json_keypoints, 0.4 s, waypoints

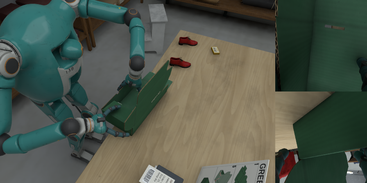R 466 -166 881, 63 65 -43, -63 75 21, 125, tips 0 -70 146, 12 75 145, -12 70 147. L 430 46 829, -17 1 -99, 97 -16 -17, 126, tips 0 76 145, 12 -74 147, -12 -74 147. Base. Camera 721 -621 1674, -23 62 -75, 94 34 -1
{"right": {"points": [390.0, -243.8, 932.4, 511.1, -220.8, 865.5, 420.0, -111.8, 895.9], "thumb": [0.0, -69.9, 146.1], "index": [11.5, 74.9, 144.8], "middle": [-11.5, 70.0, 146.6]}, "left": {"points": [450.3, 45.1, 947.6, 501.5, 35.0, 817.1, 359.2, 57.6, 841.3], "thumb": [0.0, 75.6, 145.1], "index": [11.5, -73.9, 146.8], "middle": [-11.5, -73.9, 147.2]}, "base": [0.0, 0.0, 0.000]}

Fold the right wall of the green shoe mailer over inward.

{"right": {"points": [388.2, -240.8, 931.5, 504.1, -217.6, 863.2, 426.4, -116.5, 889.9], "thumb": [0.0, -63.2, 145.7], "index": [11.5, 59.0, 147.4], "middle": [-11.5, 62.0, 146.6]}, "left": {"points": [454.3, 46.2, 938.6, 501.5, 38.2, 806.5, 360.0, 59.6, 835.4], "thumb": [0.0, 77.4, 144.1], "index": [11.5, -73.5, 147.1], "middle": [-11.5, -72.9, 147.1]}, "base": [0.1, -0.1, 0.000]}
